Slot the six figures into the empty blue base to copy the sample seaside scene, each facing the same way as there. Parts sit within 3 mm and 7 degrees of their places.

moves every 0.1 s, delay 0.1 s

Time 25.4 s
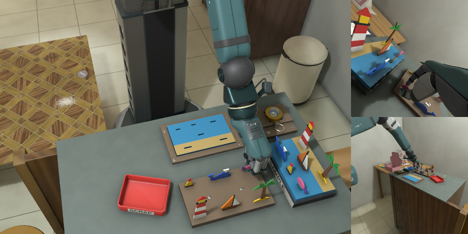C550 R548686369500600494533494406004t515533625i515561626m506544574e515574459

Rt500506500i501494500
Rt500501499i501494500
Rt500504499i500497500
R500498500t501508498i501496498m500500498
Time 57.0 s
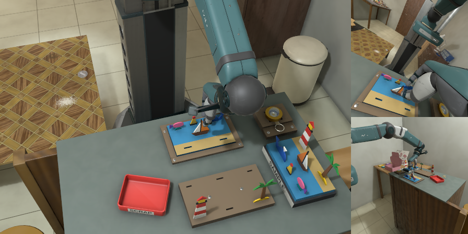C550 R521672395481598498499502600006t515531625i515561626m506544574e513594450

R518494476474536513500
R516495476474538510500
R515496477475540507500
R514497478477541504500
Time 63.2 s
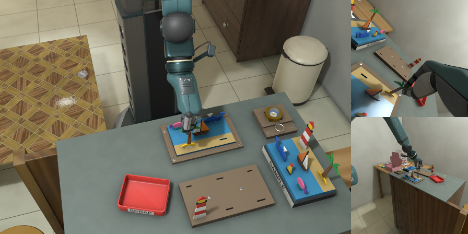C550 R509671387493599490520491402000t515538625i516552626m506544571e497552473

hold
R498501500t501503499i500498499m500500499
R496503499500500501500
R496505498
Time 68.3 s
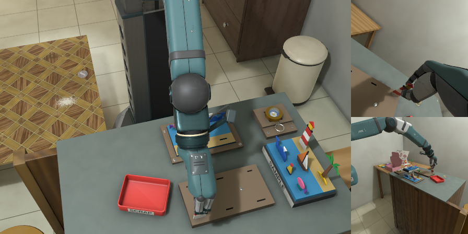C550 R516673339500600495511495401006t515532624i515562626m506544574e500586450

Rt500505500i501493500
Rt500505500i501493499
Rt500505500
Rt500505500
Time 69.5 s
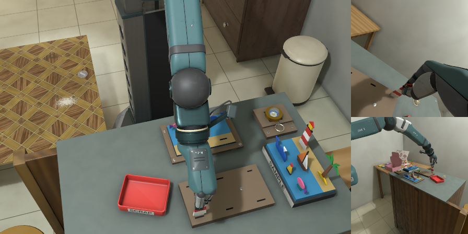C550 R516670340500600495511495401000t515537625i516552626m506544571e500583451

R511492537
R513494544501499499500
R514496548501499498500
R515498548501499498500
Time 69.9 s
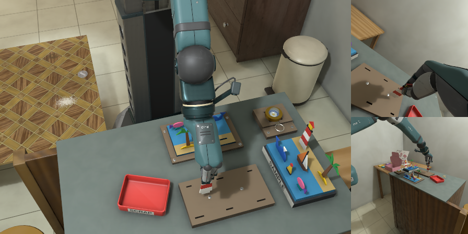C550 R520666354502600494512494401000t515537625i516552626m506544571e501569459

R515498548501498498500
R515499548
R514500546501498499500
R513502543501498499500
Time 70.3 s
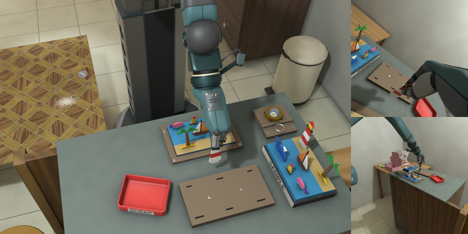C550 R526666374505600495514494401000t515537625i516552626m506544571e503556469

R512503537501498499500
R510504530501498499500
R507506521t501504498i500498499m500500499
R505507512501499500500
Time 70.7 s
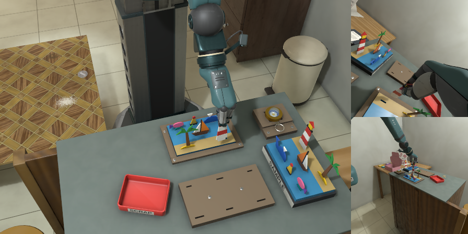C550 R531667390507600495517494402000t515537625i516552626m506544571e505550476

R503507506
R502506503
R501505501
hold
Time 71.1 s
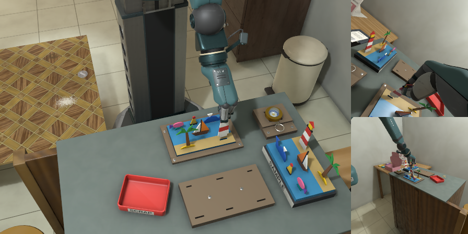C550 R532669393507600496518495402000t515536624i517550625m506544570e505550476

hold
hold
R500502499502502499500
R500505498503503499500
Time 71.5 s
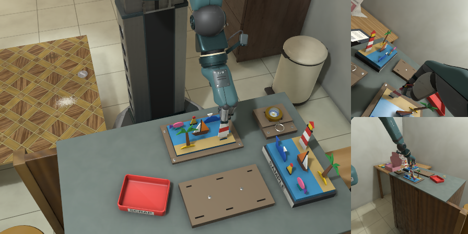C550 R532670393507600496518495402000t515536624i517550625m506544570e506550476

R500505498502502499500
hold
R500502500
R499503500
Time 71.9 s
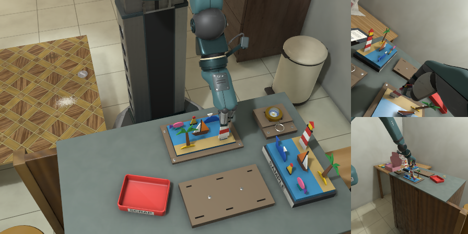C550 R532672393508600499515498401000t515536624i517550625m506544570e506551475

R499503500
R500503500
hold
hold
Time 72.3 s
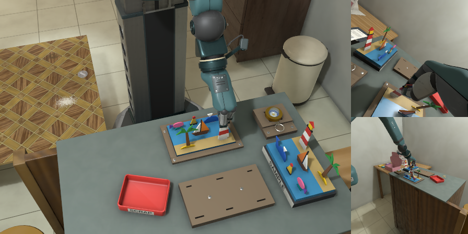C550 R532673393508600499515498401000t515536624i517550625m506544570e506552474

hold
hold
hold
hold
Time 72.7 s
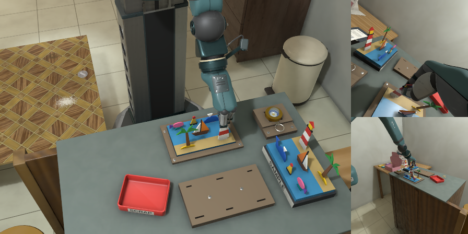C550 R532673393508600499515497401000t515536624i517550625m506544570e506552474

R501501501500501499500t500504499i500501500
R502503501
R502504501501501499500m500500501
R503504501
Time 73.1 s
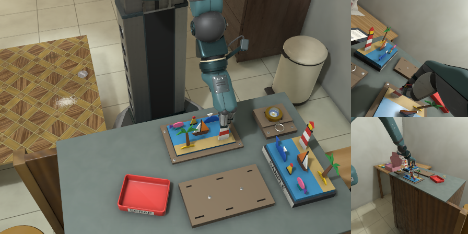C550 R533674393509600499515497401000t515536624i517550625m506544570e506552474

hold
R501500500
hold
Rm500500501
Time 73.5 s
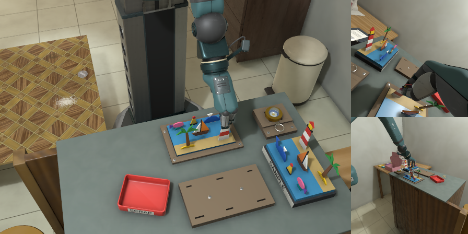C550 R533674393510600499514498401000t515536624i517550625m506544571e507553473

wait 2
Rt500502500
Rt500501500i500501500m500500499
Rt500498500i500502501
Rt500496499i499505501
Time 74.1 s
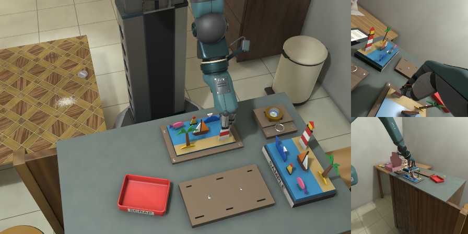C550 R533674393510600499514498401000t515535625i517550625m506544572e507553473

Rt500491499i498514501m500500501
Ri497517501m500500502
Rt500497500i499510500
Rt500504500i500503499m500500502
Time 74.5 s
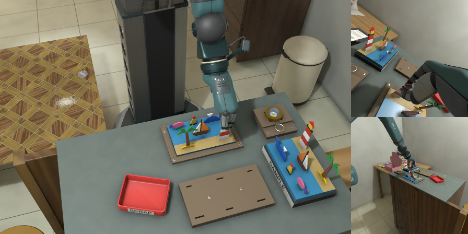C550 R533674393510600499514498401009t515528624i516559626m506544572e507553473

hold
hold
Ri500499500
hold
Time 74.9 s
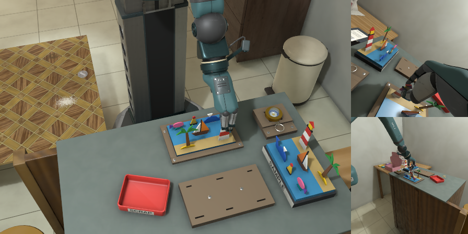C550 R533674393510600499514498401007t515531624i516562625m506544574e507553473

hold
hold
hold
R500499500
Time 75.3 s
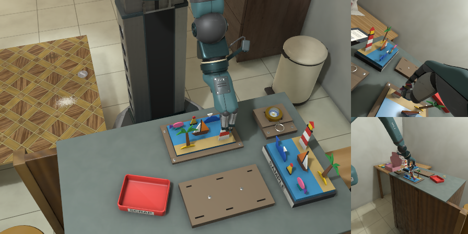C550 R533674393510600499514498401006t515532624i516561625m506544574e507553473

R500492500
R500484500
R499476500
R499472502
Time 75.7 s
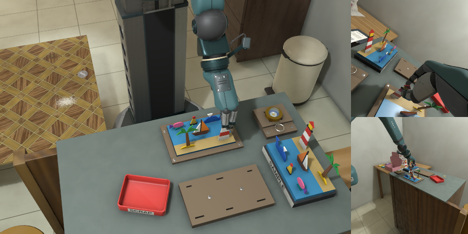C550 R533671393510600499514498401006t515532624i516561625m506544574e506551475

R498472507
R496475514
R494484519
R494492520
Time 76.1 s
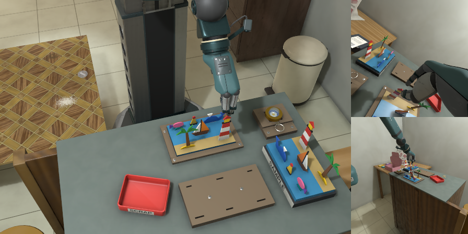C550 R532660396510600499514498401006t515532624i516561625m506544574e504545483

R496498513
R499500504500500500500
R500501500
hold
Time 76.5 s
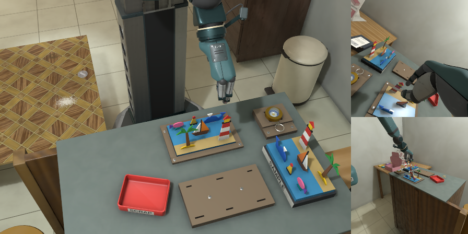C550 R531658402510600499514498401006t515532624i516561625m506544574e503542488

hold
hold
hold
hold
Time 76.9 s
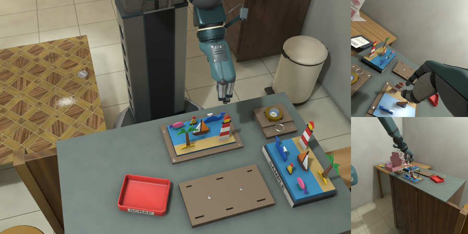C550 R531658402510600499514498401006t515532624i516561625m506544574e503542488

hold
hold
hold
hold
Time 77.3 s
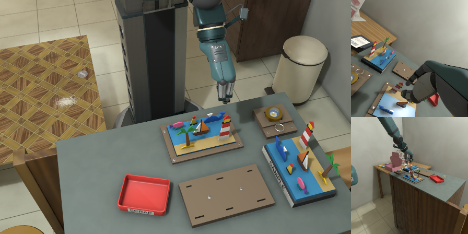C550 R531658402510600499514498401006t515532624i516561625m506544574e503542487

done
